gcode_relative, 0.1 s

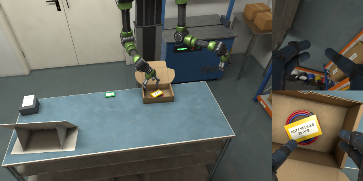R 454 -98 904, 18 6 -98, 17 -98 -3, 72, tips 0 -45 145, 12 44 146, -12 45 147. L 410 537 935, 20 14 -97, -35 93 6, 25, tips 0 21 145, 12 -21 146, -12 -21 146. Base. Camera 1657 -419 2055, -71 12 -69, 19 98 -3

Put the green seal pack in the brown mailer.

T1 G91 G1 X-3.1 Y-13.7 Z0.5 A0.2 B0.3 C-4.1 S75.3
T2 G91 G1 X-0.1 Y-0.3 Z0.2 A0.0 B0.0 C0.0 S24.8
